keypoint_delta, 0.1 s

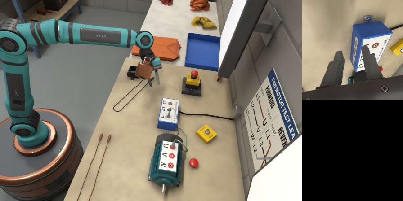R 63 708 763, 30 87 -39, 95 -27 13, 31. Camera 837, 5 74 67, 100 -6 0

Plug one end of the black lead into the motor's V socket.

R502493511489515541490515526
